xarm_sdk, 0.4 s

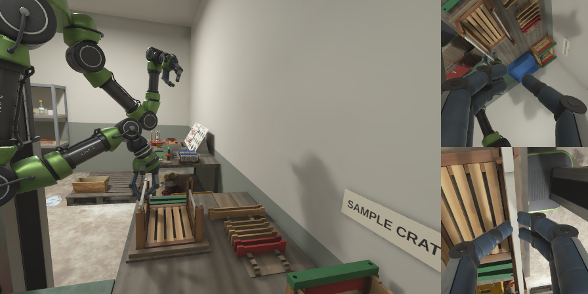R 328 -83 165, -11 2 -99, -99 0 11, 2, tips 0 -10 144, 12 10 146, -12 10 147. L 447 245 595, 17 -61 -77, 74 -44 51, 18, tips 0 18 146, 12 -17 146, -12 -17 147. Base. Camera 393 -850 490, 26 95 -18, 97 -25 6
right.set_servo_cartesian([327.8, -83.1, 165.5, 173.4, 1.1, -89.9])
right.set_gripper_position(16)
right.move_thumb(0.0, -9.7, 144.3)
right.move_index(11.5, 9.6, 146.4)
right.move_middle(-11.5, 9.7, 146.5)
left.set_servo_cartesian([446.7, 245.4, 595.4, 146.5, 22.2, 45.3])
left.set_gripper_position(119)
left.move_thumb(0.0, 17.8, 145.6)
left.move_index(11.5, -17.0, 146.3)
left.move_middle(-11.5, -16.7, 146.8)
base.move(0.0, 0.0, 0.0)

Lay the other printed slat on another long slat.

right.set_servo_cartesian([328.3, -83.1, 111.9, 173.9, 0.8, -89.9])
right.set_gripper_position(0)
right.move_thumb(0.0, 16.3, 129.3)
right.move_index(11.5, -15.3, 133.4)
right.move_middle(-11.5, -16.2, 132.6)
left.set_servo_cartesian([446.8, 245.0, 595.5, 146.5, 22.2, 45.3])
left.set_gripper_position(122)
left.move_thumb(0.0, 18.0, 145.2)
left.move_index(11.5, -16.2, 146.6)
left.move_middle(-11.5, -16.4, 146.4)
base.move(0.1, -0.1, 0.0)
